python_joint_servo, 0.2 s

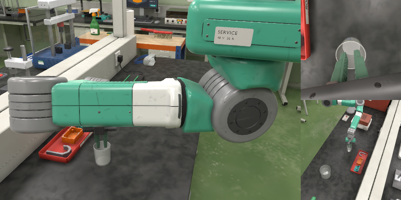R joints -113 92 110 111 -82 -64 -20, 243 395 80, 12 4 -99, 35 -94 0, 14. Torso joints 244. Camera -482 41 642, 87 22 -44, 25 -97 2
arm.servo_j([-1.974, 1.609, 1.916, 1.941, -1.437, -1.116, -0.350])
arm.gripper.move(0.014)
torso.move(0.244)

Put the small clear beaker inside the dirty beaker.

arm.servo_j([-1.970, 1.592, 1.931, 1.933, -1.414, -1.107, -0.353])
